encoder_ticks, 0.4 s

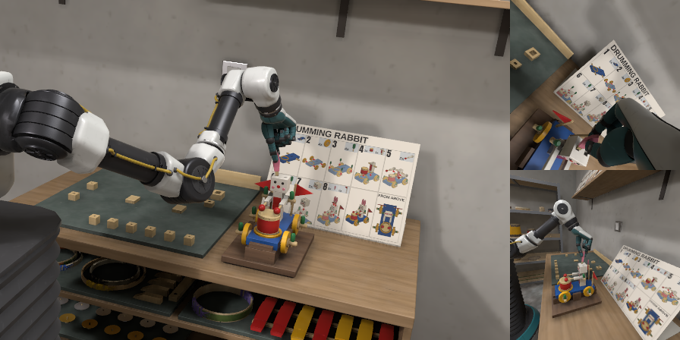R joints 53 33 79 16 -98 -8, 562 -521 245, -11 -21 -97, 98 -17 -8, 0, tips 15 38 124, 16 54 126, 7 45 63, -10 43 56, -22 42 51. Torso joints 343. Base. Camera -881 -676 690, 94 14 -32, 17 -98 9
2649,2429,2944,2227,937,1956,0,15,38,124,16,54,126,7,45,63,-10,43,56,-22,42,51,343,0,0,2048

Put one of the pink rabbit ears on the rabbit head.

2615,2461,2980,2286,961,1994,0,16,48,121,18,44,123,7,45,62,-10,43,56,-22,42,51,343,0,0,2048
